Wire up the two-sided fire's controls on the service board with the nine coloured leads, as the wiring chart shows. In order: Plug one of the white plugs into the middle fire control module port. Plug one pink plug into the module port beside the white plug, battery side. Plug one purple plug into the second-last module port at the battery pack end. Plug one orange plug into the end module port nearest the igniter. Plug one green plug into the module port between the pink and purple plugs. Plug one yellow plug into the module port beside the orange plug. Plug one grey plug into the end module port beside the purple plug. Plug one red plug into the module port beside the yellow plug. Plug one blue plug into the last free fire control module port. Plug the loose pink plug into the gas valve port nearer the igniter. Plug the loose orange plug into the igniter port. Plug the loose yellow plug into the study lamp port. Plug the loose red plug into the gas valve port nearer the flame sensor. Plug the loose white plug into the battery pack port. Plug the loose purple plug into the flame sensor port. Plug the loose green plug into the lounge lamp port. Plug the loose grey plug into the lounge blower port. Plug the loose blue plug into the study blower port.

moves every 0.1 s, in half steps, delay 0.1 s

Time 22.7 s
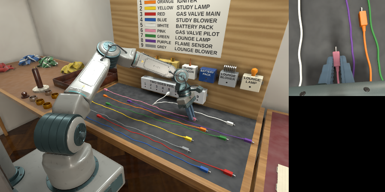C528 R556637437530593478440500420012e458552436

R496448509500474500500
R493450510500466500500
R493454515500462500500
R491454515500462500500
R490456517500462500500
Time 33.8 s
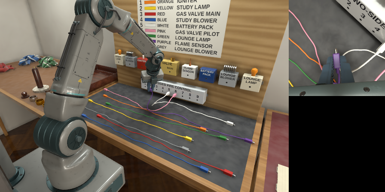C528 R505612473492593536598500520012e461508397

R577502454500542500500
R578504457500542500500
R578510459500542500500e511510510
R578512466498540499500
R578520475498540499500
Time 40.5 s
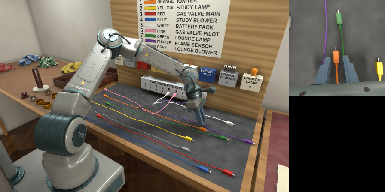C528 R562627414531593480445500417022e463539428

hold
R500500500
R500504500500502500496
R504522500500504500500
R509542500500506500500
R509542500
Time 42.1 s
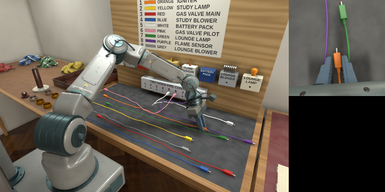C528 R564637416531593479442500418012e467545430

R501504498500500500500
hold
hold
R492480507500494500500e484492501
R483456518500488500500e468474498
R470432537500476500500
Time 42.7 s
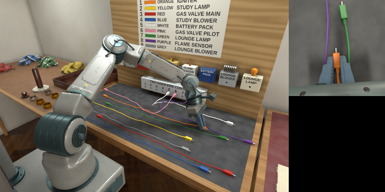C528 R563635417531593479444500417012e466545430

R462426548500468500500
R454432560500462500500
R446440568500462500500
R441452574500460500500
R436462576499460502500
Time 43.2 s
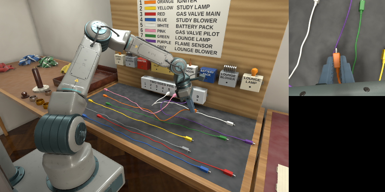C528 R552618430536593489470501405012e453531426

R431472576499460502500
R429480577500460500500e444474483
R425486575500462500500e447476482
R423490575500462500500e452478480
R423492575500460500500e459478479
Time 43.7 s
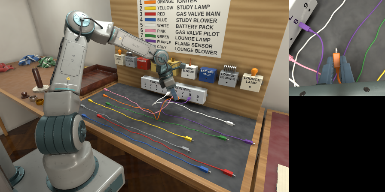C528 R534612449537593502505500400012e438522420

R422498572500460500500
R420500573500460500500
R421502571502460501500
R420504573501460503500
R423508575499460502500
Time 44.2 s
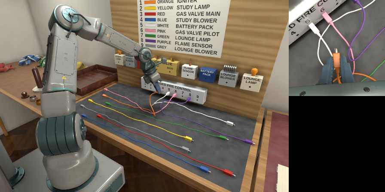C528 R513612467535593515539500408012e429517415

R423512579500460500500e483504503
R428516579500460500500
R435520582502460501500
R444526587502462501500
R456534585502464501500
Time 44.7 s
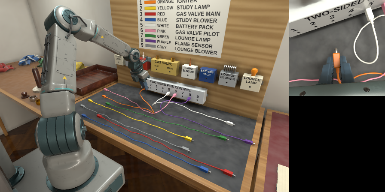C528 R495615487527593526568500427012e427518416

R466538579500466500500
R480536566500476500500
R491530553500486500500
R496520531
hold
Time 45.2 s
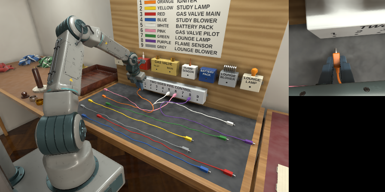C528 R489624504522593530582499443012e431526424

hold
R500498500
hold
hold
hold
R510500507
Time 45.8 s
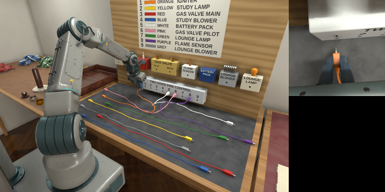C528 R489624505522593531582500443012e431528425

R519500516
R521500521
R516500518
R512500517
R513500519
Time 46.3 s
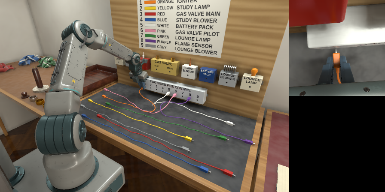C528 R492624509521593530582500443012e434530427

R518500524e508522515
R519500526
R516500523
hold
hold
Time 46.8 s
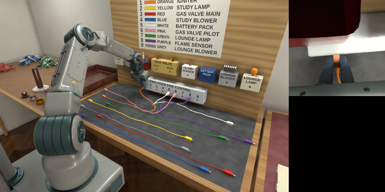C528 R493624510520594528582500442012e435534429

R505500509
R499500497
R497500496
R497500496503500499500
hold
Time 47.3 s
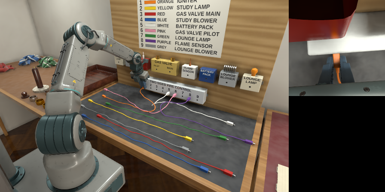C528 R493624510521593531582500443012e435532428

hold
R499498497500500500510
hold
hold
hold
